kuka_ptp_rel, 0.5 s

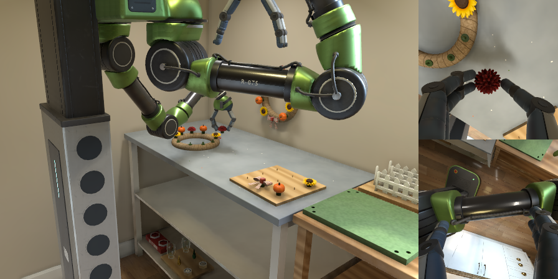R joints 60 79 129 -1 112 0, 173 -375 1350, 0 1 -100, 48 -88 -1, 126, tips 0 -75 146, 12 74 147, -12 74 147. L joints 17 32 91 37 -101 129, 643 326 922, 0 0 -100, 66 -75 0, 39, tips 0 29 146, 12 -28 146, -12 -28 147. Torso joints 546. Base. Camera -362 -985 1371, 55 78 -30, 82 -58 1

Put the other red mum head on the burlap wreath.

R: PTP_REL {A1 0.07, A2 -0.02, A3 -0.02, A4 0.04, A5 0.03, A6 -0.05}
L: PTP_REL {A1 5.36, A2 3.89, A3 -7.34, A4 0.86, A5 0.58, A6 -4.98}
L: GRIP(37.2)
